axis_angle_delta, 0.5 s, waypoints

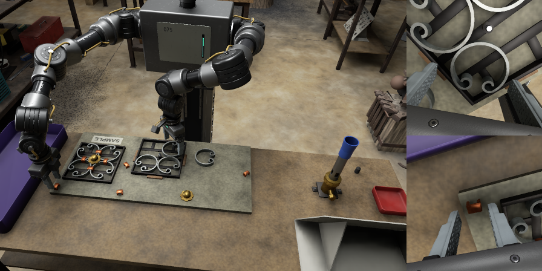R 656 -379 919, 0 0 -100, -100 -2 0, 38. L 405 5 931, 0 0 -100, -71 -70 0, 97. Base. Camera 1251 243 1798, -72 -10 -68, -16 99 2

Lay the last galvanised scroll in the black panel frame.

right position: 0.0 0.1 0.0; rotation: -0.35 0.79 0.51 0.2
left position: 0.8 12.2 0.8; rotation: 0.00 0.00 -1.00 41.1; gripper: 10.5
base: 0.0 0.0 0.0
